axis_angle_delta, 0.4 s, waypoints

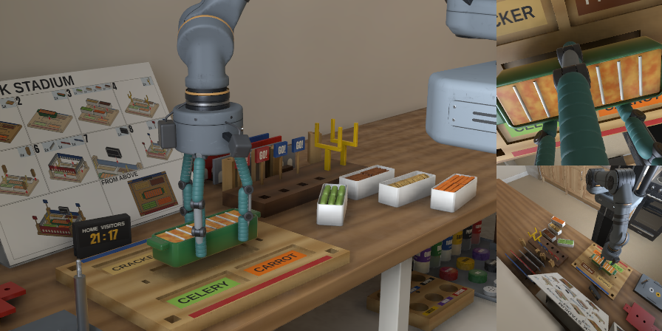R 440 269 60, 0 -1 -100, 49 -87 1, 81. Base. Camera -331 960 456, 68 -68 -27, -71 -71 0

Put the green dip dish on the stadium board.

position: 0.0 0.0 -0.2; rotation: -0.27 -0.95 0.18 0.1; gripper: 7.7
